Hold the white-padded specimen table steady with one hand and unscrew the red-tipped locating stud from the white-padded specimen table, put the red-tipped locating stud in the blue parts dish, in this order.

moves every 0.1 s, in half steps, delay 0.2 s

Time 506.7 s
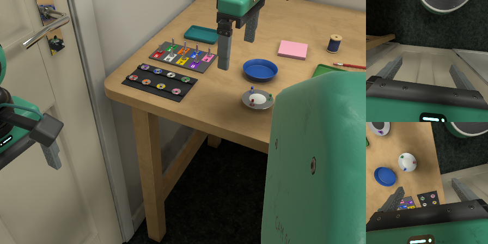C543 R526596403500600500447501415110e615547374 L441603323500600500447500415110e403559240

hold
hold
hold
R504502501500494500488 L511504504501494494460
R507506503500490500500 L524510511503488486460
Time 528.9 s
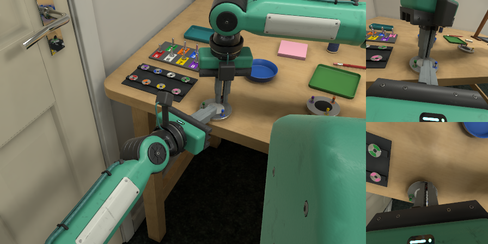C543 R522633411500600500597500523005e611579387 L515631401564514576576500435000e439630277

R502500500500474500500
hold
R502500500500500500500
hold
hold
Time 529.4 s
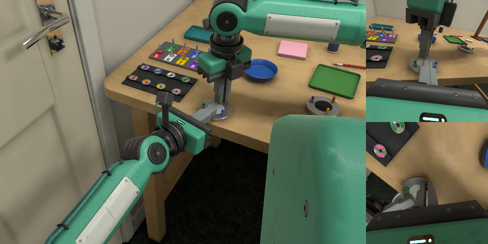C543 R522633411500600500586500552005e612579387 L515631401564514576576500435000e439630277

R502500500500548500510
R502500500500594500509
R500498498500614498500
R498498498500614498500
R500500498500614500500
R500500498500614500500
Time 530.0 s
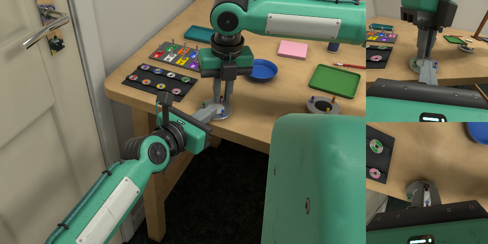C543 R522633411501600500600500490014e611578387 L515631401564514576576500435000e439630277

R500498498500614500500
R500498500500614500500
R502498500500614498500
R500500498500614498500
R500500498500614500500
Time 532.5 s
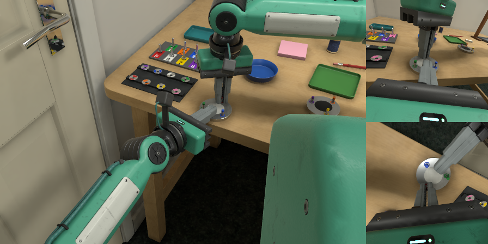C543 R522633411500600500406500465005e611576386 L515631401564514576576500435000e439630277

R502498500500386500500
R502498500500386500500
R500498500502386500500
R500498500502386500500
R502498500500386500500
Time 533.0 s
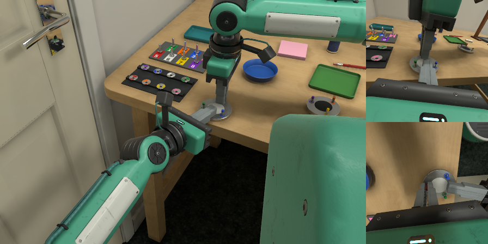C543 R522633411500600500483500402005e611577387 L515631401564514576576500435000e439630277

R502498500500386500500
R502500500500386500500
R502500500500386500500
R502500500500386502500
R502500500502386502500
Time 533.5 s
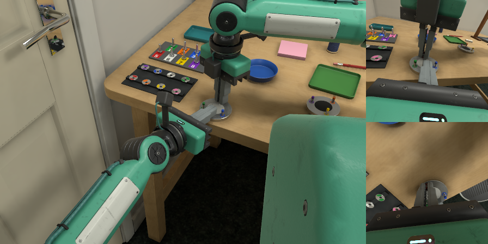C543 R522633411501600500569500428005e611578387 L515631401564514576576500435000e439630277

R502500500502386500500
R502500500500386500500
R502500500500394500500
R500500500500432500500
hold
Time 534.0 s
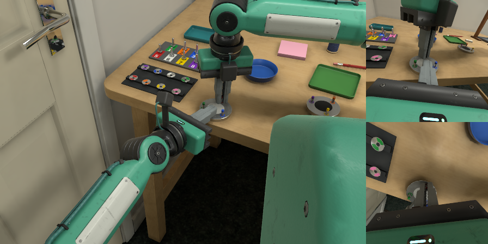C543 R522633411500600500594500533005e612579387 L515631401564514576576500435000e439630277

R500500500500496500500
hold
R502500500500508500510
R502500500500548500509
R500500498500590500500
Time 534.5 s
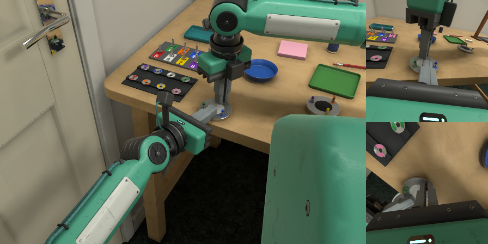C543 R522633411500600500586500551005e612579387 L515631401564514576576500435000e439630277

R500498498500610500500
R500498498500614498500
R500498498500614498500
R500500500500614500500
R500498500500614500500
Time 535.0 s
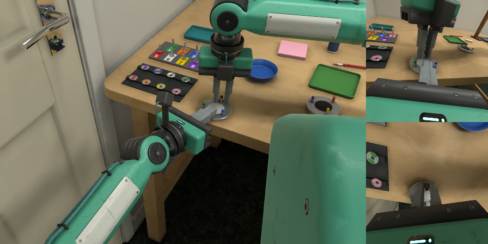C543 R522633411501600500595499470014e611578387 L515631401564514576576500435000e439630277

R500498498500614500500
R500500498500614500500
R500500498500614500500
R500500500500614500500
R500498500498614500500
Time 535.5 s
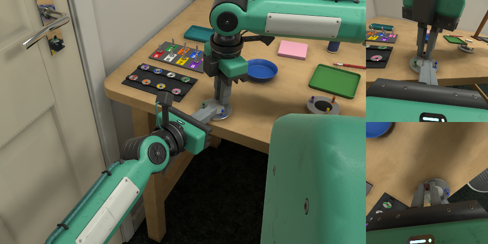C543 R522633411500600501522501403014e612576386 L515631401564514576576500435000e439630277

R500498500498614500500
R500500498500614500500
R500500498500616498500e500504502
R500498498500614500500
R500498500500614500500
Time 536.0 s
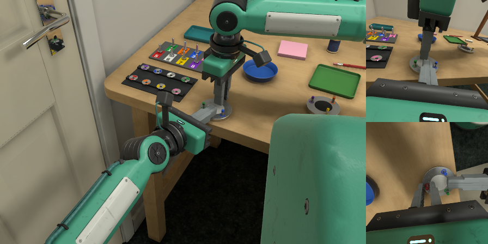C543 R522633411500600500427500432014e611575386 L515631401564514576576500435000e439630277

R502500500500614500500
R500500500500614500500
R500498498500614500500
R500498498500614500500
R500500498500600500486
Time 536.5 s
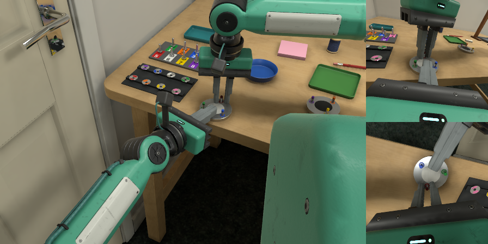C543 R522633411500600501404500529014e611573386 L515631401564514576576500435000e439630277

R500500500500522500500
R500498500500438500500
R500498500500394500500
R500498500500386502500
R500498500500386502500
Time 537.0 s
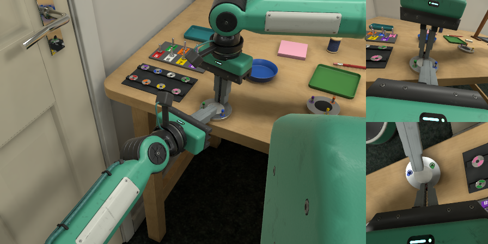C543 R522633411501600500411500547005e611573386 L515631401564514576576500435000e439630277

R500498500500386500500
R500498500500386500500
R500498500500386500500
R500498500502386500500
R500498500502386500500
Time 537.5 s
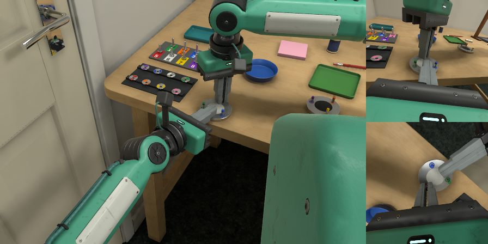C543 R522633411500600500410500456005e611575386 L515631401564514576576500435000e439630277

R502498500500386502500
R502498500500386500500
R502498500502386500500
R500498500500386500500
R500500500500386500500
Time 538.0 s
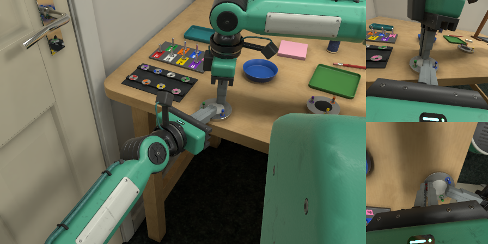C543 R522633411500600500493500400005e611576386 L515631401564514576576500435000e439630277

R500500500500386500500
R502500500502386502500
R502500500500386502500
R502500500500386500500
R502500500500386500500
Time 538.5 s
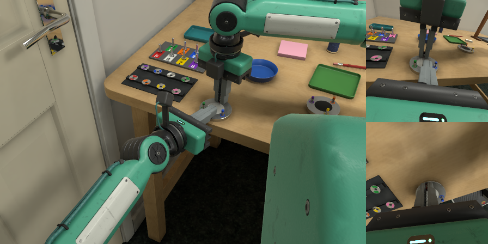C543 R522633411500600500588500452005e612577387 L515631401564514576576500435000e439630277

R500500500502386500500
R500500500502392500500
R500500500500432500500
R502500500500474500500
hold
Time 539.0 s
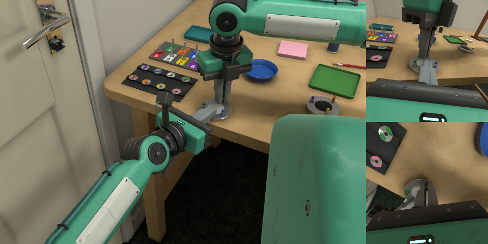C543 R522633411501600501591499541005e611579387 L515631401564514576576500435000e439630277

hold
R502500500500548500510
R500500500500594500509
R500498498500614500500
R500498498500614500500
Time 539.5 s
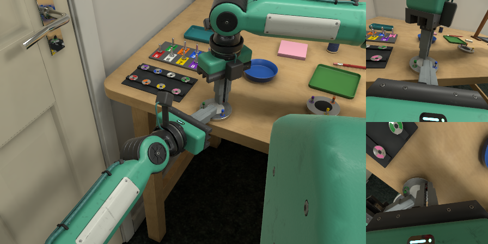C543 R522633412500600500595500532015e612578387 L515631401564514576576500435000e439630277

R500498498500614500500
R500498498500614500500
R500498498500614500500
R500500500498614498500
R500500500498614500500
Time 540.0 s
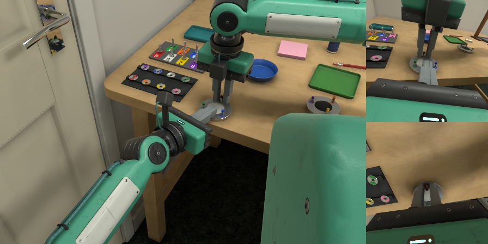C543 R522633411500600501575501434014e612576386 L515631401564514576576500435000e439630277

R500500500500614500500e498504502
R502498498500616498500
R500498498500614500500
R500498500500614500500
R500498498500614500500
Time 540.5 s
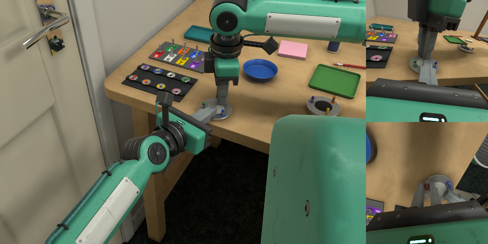C543 R522633411501600500480500402014e611576386 L515631401564514576576500435000e439630277

R500500498500614500500
R500500500500614500500
R500498500500614500500
R500498500500614500500
R500498498500614500500
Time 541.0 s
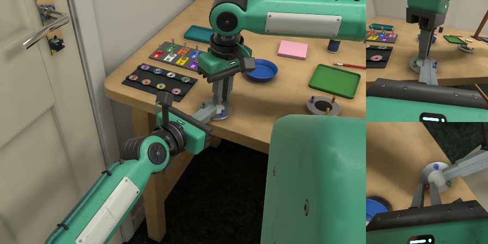C543 R522633411500600501406500467014e611574386 L515631401564514576576500435000e439630277

R500500498500614500500
R500500498500614500500e500500500
R500498500500600500486
R500498500500522500500
R500498498500438500500
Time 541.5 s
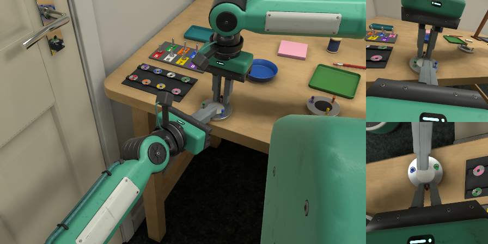C543 R522633411501600501423500564014e611573386 L515631401564514576576500435000e439630277

R500498498500394502500
R500498498500384502500
R500498498500384500500
R500498498500386500500
R500498500500386500500
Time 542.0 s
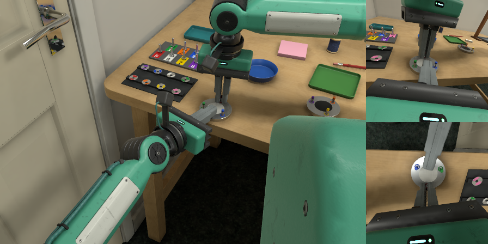C543 R522633411500600500400500506005e611575386 L515631401564514576576500435000e439630277

R500498500500386500500
R500498500500386500500
R500498498500386500500
R502498498500386500500
R502498498500386500500
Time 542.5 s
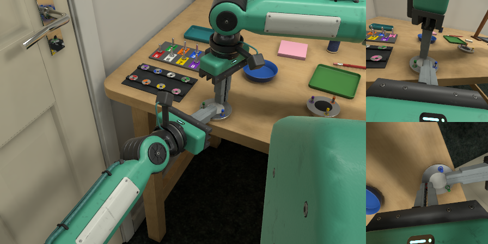C543 R522633411500600500444500417005e611577387 L515631401564514576576500435000e439630277

R502498500500386500500
R500498500500386500500
R500498500500386500500
R500500500500386502500
R502500500500386502500
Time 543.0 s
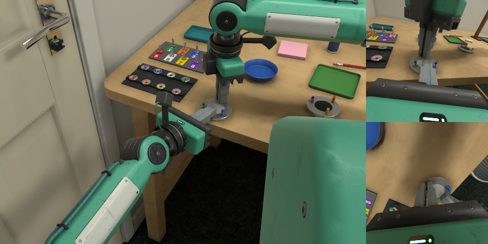C543 R522633411501600500543500410005e611578387 L515631401564514576576500435000e439630277

R502500500502386500500
R502500500502386500500
R500500500500386500500
R500500500500386500500
R500500500500394500500
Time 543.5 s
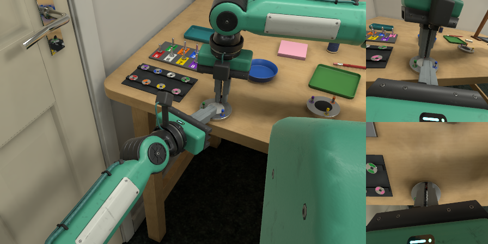C543 R522633411500600500600500492005e611579387 L515631401564514576576500436000e439630277

R502500500500432500500
R502500500500474500500
hold
hold
R502500500500546500510
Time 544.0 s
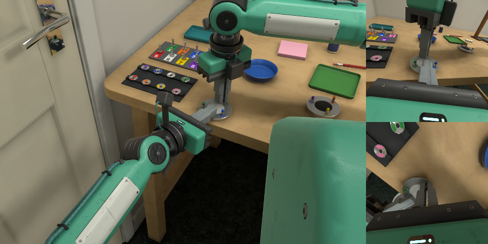C543 R522633411500600500586500551005e611579387 L515631401564514576576500435000e439630277

R500500500500594500509
R500498498500614500500
R500498498500614498500
R500498498500614498500
R500500498500614500500
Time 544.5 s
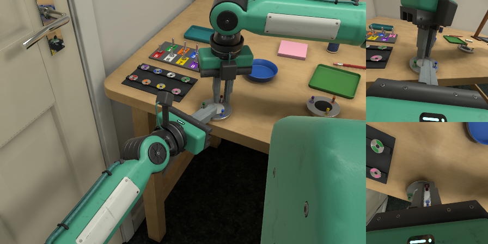C543 R522633411500600500600500491014e612578387 L515631401564514576576500435000e439630277

R500500498500614500500
R500500500500614500500
R500498500500614500500
R502498500500614500500
R500498498500614498500
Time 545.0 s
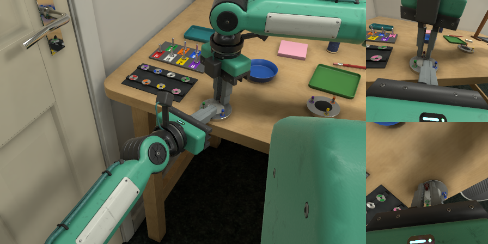C543 R522633411500600500551500414014e612577387 L515631401564514576576500435000e439630277

R500500498500614500500
R500500498500614500500
R500498500500614500500
R500498500498614500500e497506504
R500500500498614500500
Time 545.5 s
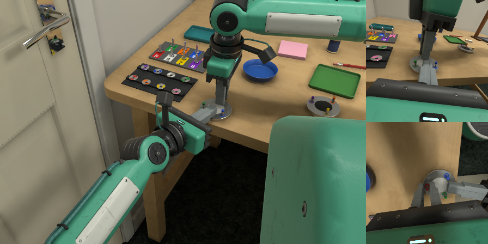C543 R522633411500600501443501418014e611575386 L515631401564514576576500435000e439630277

R500500498500614500500
R500500498500616500500
R500498498500616500500
R500498500500614500500
R500498500500614500500
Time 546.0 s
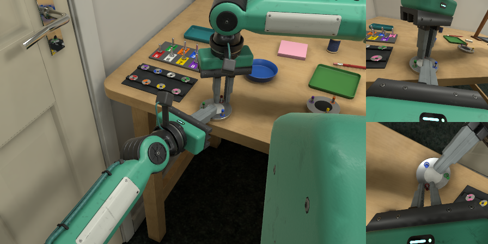C543 R522633411500600500400500509014e611574386 L515631401564514576576500435000e439630277

R500500498500598500486
R500500498500520500500
R500498498500438500500
R500498498500396500500
R500498498500386500500
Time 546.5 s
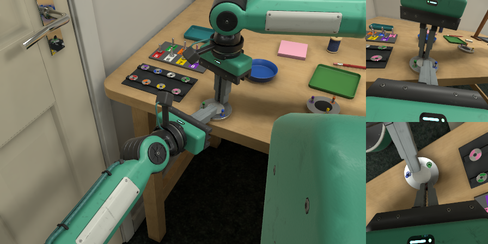C543 R522633411500600500427500568005e611572386 L515631401564514576576500435000e439630277

R500498498500384500500
R500498498500386500500
R500498498500386500500
R500498498500386500500
R500498498500386500500
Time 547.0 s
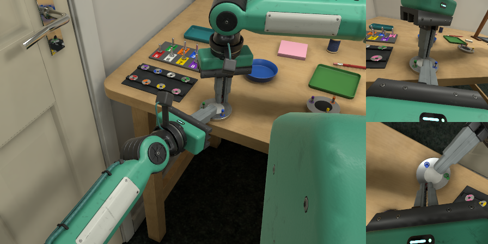C543 R522633411500600501403501476005e611575386 L515631401564514576576500435000e439630277

R500498498500386500500
R502498498500386500500
R502498498500386500500
R502498500500386500500
R502498500500386500500
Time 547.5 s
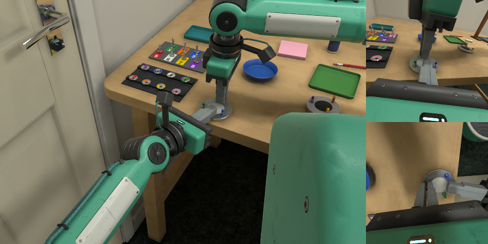C543 R522633411500600501482501402005e612576386 L515631401564514576576500435000e439630277

R502498500500386500500
R502500500500386500500
R502500500500386500500
R502500500500386500500
R500500500500386500500
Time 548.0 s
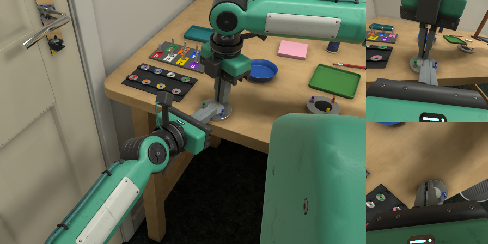C543 R522633411500600500576500435005e612578387 L515631401564514576576500435000e439630277

R500500500500386500500
R500500500500386502500
R502500500500392502500
R502500500500432500500
R502500500500474500500
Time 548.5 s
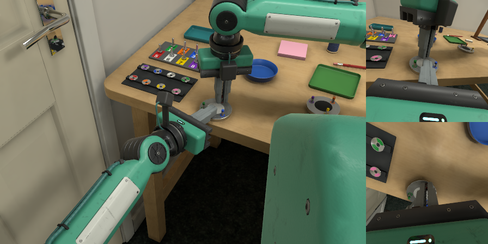C543 R522633411500600500595500533005e612579387 L515631401564514576576500435000e439630277

hold
hold
R500500500500548498510
R500500500500594498509
R500500500500614500500
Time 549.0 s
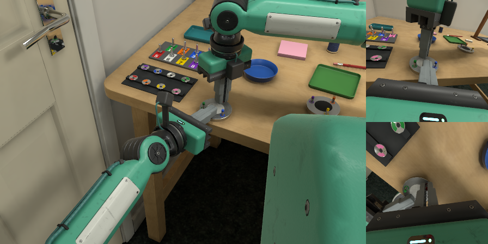C543 R522633411500600500587500549005e611579387 L515631401564514576576500435000e439630277

R500498498500614500500
R500498498500614498500
R500498498500614498500
R500498500500614500500
R500500498500614500500
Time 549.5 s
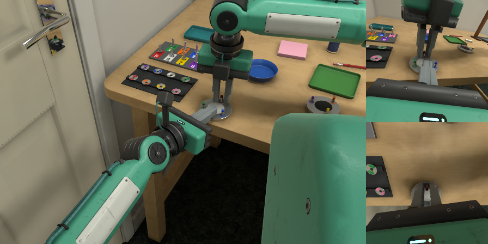C543 R522633411501600500587500451014e611578387 L515631401564514576576500435000e439630277

R502500498500614500500
R502498498500614500500
R500498500500614500500e498504502
R498500500500614500500
R500500500500614500500
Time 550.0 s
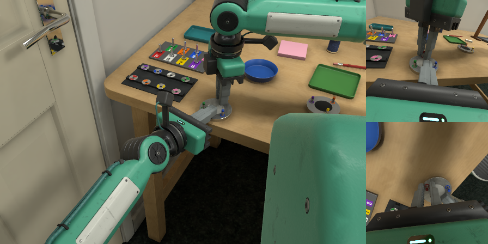C543 R522633411500600500501500400014e612576386 L515631401564514576576500435000e439630277

R500498498498614500500
R500498498498614500500
R500500500500614500500
R500500500500614500500
R500498498500614500500
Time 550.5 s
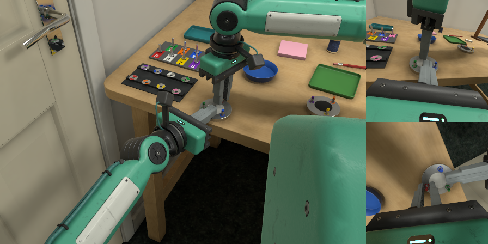C543 R522633411500600500420500440014e611575386 L515631401564514576576500435000e439630277

R500498498500614500500
R500498498500614500500e498502502
R500500500498614500500
R500500500500600500486
R500500500500522500500
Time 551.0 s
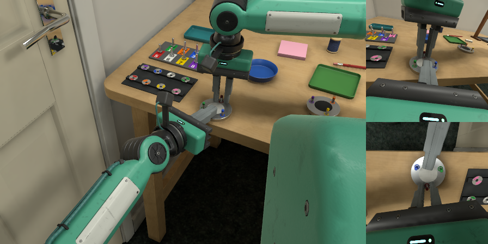C543 R522633411500600500412500548014e611574386 L515631401564514576576500435000e439630277

R500498498500438500500
R500498498500394500500
R500498498500386500500
R500498498500384500500
R500498498500384500500
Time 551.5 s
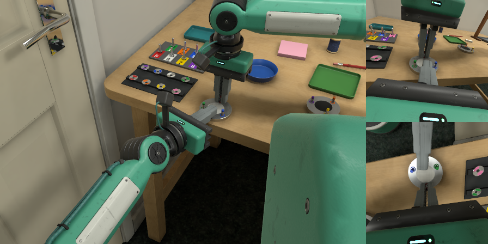C543 R522633411500600500404500527005e611575386 L515631401564514576576500435000e439630277

R500498498500386500500
R500500498500386500500
R502500498500386500500
R502500498500386500500
R502500498498386500500
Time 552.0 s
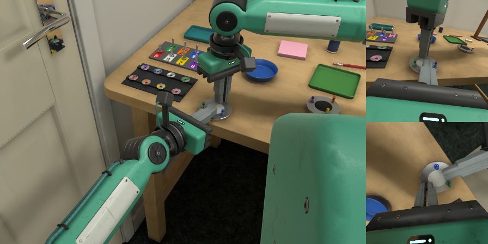C543 R522633411500600501428501430005e612576386 L515631401564514576576500435000e439630277

R502500498498386500500
R502500498500386500500
R502500498502386500500
R502500498500386500500
R502500498500386500500
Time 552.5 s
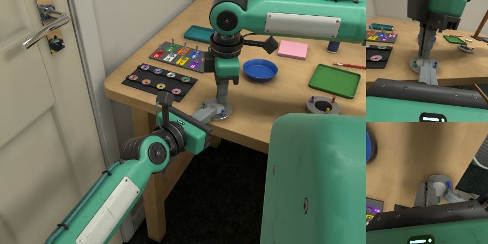C543 R522633411500600500524500403005e612577386 L515631401564514576576500435000e439630277

R502500500500386500500
R502500500500386500500
R502500500500386500500
R502500500500386500500
R502500500502386500500
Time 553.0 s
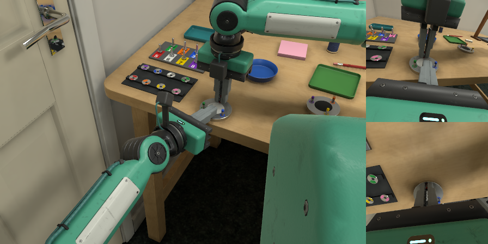C543 R522633411500600500596500472005e612578387 L515631401564514576576500435000e439630277

R502500500502394500500
R502500500500432500500
hold
R500500500500496500500
hold
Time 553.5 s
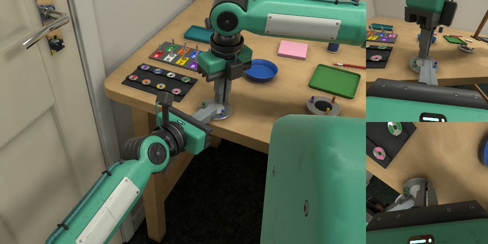C543 R522633411500600500586500551005e612579387 L515631401564514576576500435000e439630277

R500500500500508500510
R502500500500548500509
R502500498500588500500
R500498498500610500500
R498498498500614500500
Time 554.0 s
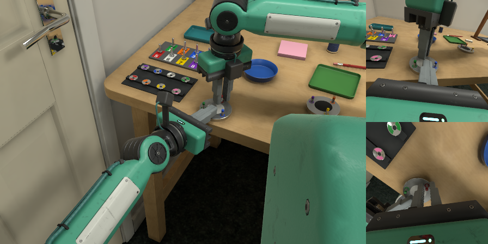C543 R522633412500600500592500539014e612579387 L515631401564514576576500435000e439630277

R500498500500614498500
R500500500500614498500
R500500500500614500500
R500498498500614500500
R500498498500614500500
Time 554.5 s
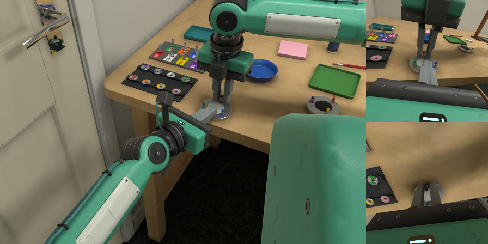C543 R522633412501600501575500434014e611578387 L515631401564514576576500435000e439630277

R500500498500614500500
R500500500500614500500
R500498500500614500500
R500498500500614500500
R502498498498614500500
